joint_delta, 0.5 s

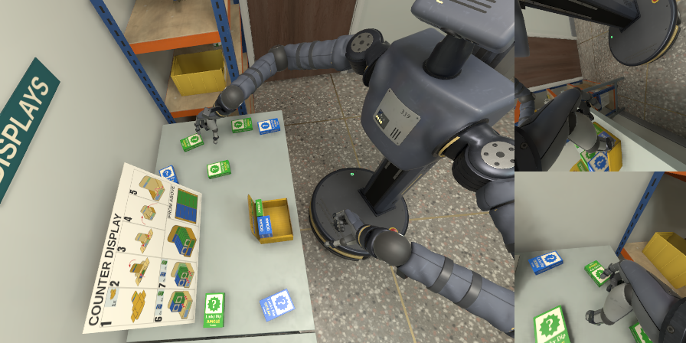R joints 57 52 -53 101 33 -87 102, 630 -335 99, 32 21 -92, 54 -84 0, 48, tips 15 4 124, 15 90 125, 6 44 74, -10 40 66, -22 39 59. L joints 75 77 -88 135 97 -49 -107, 384 178 70, 64 -29 -71, 69 63 36, 43, tips 15 -7 124, 15 -86 126, 6 -43 74, -10 -40 66, -22 -39 59. Torso joints 616. Base. Camera 595 310 829, -10 -49 -87, -92 37 -11

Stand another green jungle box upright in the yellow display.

R433510515481383540716501t500500500i500500500m500500500r500500499l500500500 L499500500500499501500499t500500500i500499500m500500500r500500500l500500500 B500500500
